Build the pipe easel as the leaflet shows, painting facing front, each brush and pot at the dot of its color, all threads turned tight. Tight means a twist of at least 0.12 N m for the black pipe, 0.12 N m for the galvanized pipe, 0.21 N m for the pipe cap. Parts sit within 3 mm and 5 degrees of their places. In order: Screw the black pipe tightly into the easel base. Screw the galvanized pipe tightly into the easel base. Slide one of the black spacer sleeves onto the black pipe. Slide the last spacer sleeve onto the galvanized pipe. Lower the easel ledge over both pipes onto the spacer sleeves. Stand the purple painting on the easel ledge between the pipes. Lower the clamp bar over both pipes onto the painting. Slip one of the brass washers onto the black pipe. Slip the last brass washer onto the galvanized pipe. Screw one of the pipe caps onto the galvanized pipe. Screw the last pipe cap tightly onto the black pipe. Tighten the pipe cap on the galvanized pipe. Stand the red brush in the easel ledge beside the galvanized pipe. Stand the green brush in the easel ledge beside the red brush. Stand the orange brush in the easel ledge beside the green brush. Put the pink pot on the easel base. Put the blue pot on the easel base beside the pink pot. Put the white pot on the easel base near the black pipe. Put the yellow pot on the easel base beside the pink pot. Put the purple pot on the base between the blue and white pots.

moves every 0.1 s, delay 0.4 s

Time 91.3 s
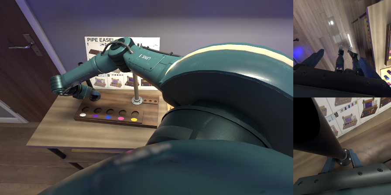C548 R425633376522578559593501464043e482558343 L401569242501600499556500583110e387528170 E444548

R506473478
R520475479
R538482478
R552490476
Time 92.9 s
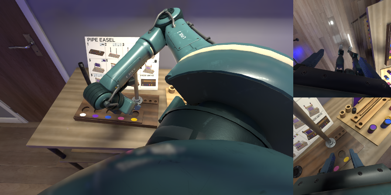C548 R487614338540578548575502434046e517543358 L401569242501600499556500583110e387528170 E444548

R554500478500548499500
R552501480500548499500
R551500483500548500500
R549499485500547500500
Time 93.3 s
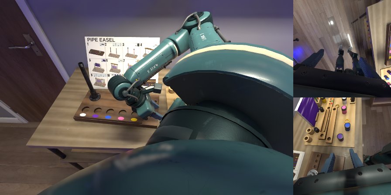C548 R514615328561579510515501401046e539546357 L401569242501600499556500583110e387528170 E444548

R548500487500546499500e568491426
R549500490500547499500e555492418
R551500492499546500500e539482421
R552500494500545500500e520467437
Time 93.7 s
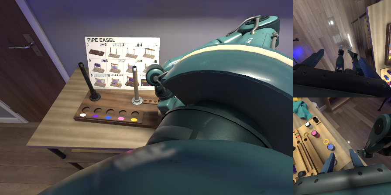C548 R537615320551579466445500417046e574544341 L401570242501600499556500583110e387528170 E444548

R554500498500543499500e507457455
R556500502500538499500e498458475
R558501504501528500500e492464494
R560503504501517500500e493479505
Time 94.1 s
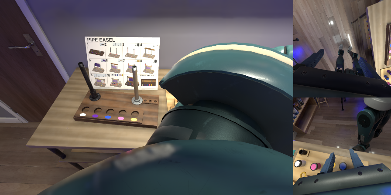C548 R559615315516578440403500474046e598538307 L401569242501600499556500583110e387528170 E444548

R561506504500508499500
R561510503500502499500
R557515502
R552519502
